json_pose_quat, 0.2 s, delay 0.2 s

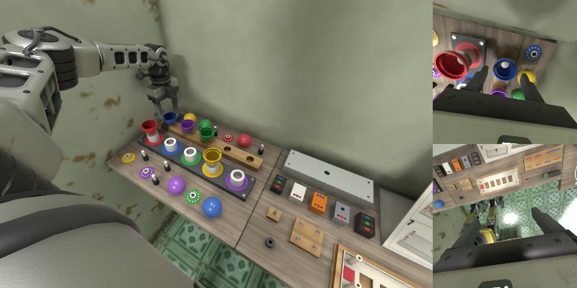R 265 -305 1211, 0 0 -100, 0 -100 0, 110. L 486 516 910, 0 0 -100, 100 0 0, 69. Base. Head 33 46. Camera 108 44 1315, 58 38 -72, 55 -84 0
{"right": {"position": [0.265, -0.305, 1.211], "rotation": [0.000, -1.000, 0.000, -0.001], "gripper": 0.110}, "left": {"position": [0.486, 0.516, 0.910], "rotation": [0.001, 0.705, 0.709, -0.001], "gripper": 0.069}, "base": [0.000, 0.000, 0.000], "head": [0.578, 0.798]}

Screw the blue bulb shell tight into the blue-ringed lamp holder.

{"left": {"position": [0.485, 0.517, 0.898], "rotation": [0.001, 0.707, 0.707, -0.001]}, "head": [0.577, 0.798]}
